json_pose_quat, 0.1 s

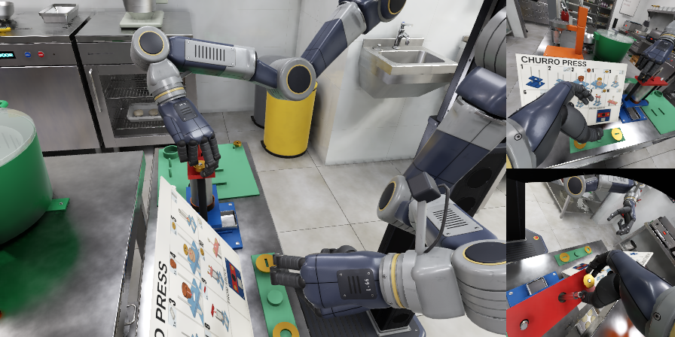R 528 20 251, 0 -1 -100, -56 83 -1, 37, tips 15 21 125, 24 73 125, 6 72 126, -10 40 66, -21 39 59. L 386 287 251, 7 -74 -67, -100 -9 0, 59, tips 15 -9 124, 23 -84 125, 6 -84 125, -10 -41 66, -21 -39 60. Base. Camera 532 580 643, -17 -79 -59, -98 18 4
{"right": {"position": [0.528, 0.020, 0.251], "rotation": [0.002, 0.290, -0.957, 0.005], "gripper": 0.037, "thumb": [0.015, 0.021, 0.125], "index": [0.024, 0.073, 0.125], "middle": [0.006, 0.072, 0.126], "ring": [-0.010, 0.040, 0.066], "little": [-0.021, 0.039, 0.059]}, "left": {"position": [0.386, 0.287, 0.251], "rotation": [0.274, 0.676, -0.614, 0.301], "gripper": 0.059, "thumb": [0.015, -0.009, 0.124], "index": [0.023, -0.084, 0.125], "middle": [0.006, -0.084, 0.125], "ring": [-0.010, -0.041, 0.066], "little": [-0.021, -0.039, 0.060]}, "base": [0.000, 0.000, 0.000]}

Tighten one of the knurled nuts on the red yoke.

{"right": {"rotation": [0.002, 0.289, -0.957, 0.005], "gripper": 0.028, "thumb": [0.015, 0.026, 0.125], "index": [0.024, 0.069, 0.126], "middle": [0.006, 0.067, 0.126], "ring": [-0.010, 0.040, 0.067]}, "left": {"position": [0.387, 0.287, 0.251], "thumb": [0.015, -0.008, 0.124], "ring": [-0.010, -0.041, 0.065]}}
